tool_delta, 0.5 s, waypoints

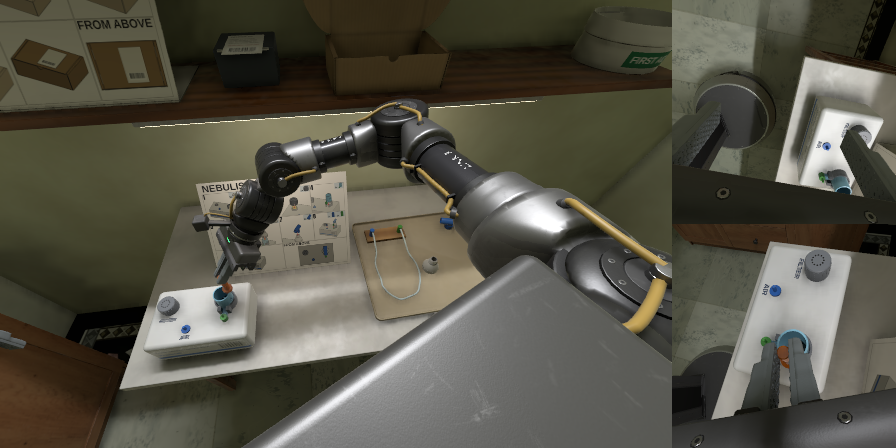R -258 527 289, -53 78 -34, -55 0 84, 10. L -493 427 57, 0 100 0, -10 0 99, 110. Base. Head -31 50. Camera 749, 0 77 64, 100 0 0

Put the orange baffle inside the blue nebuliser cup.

R514505517502498497496 L499500500 B500500500
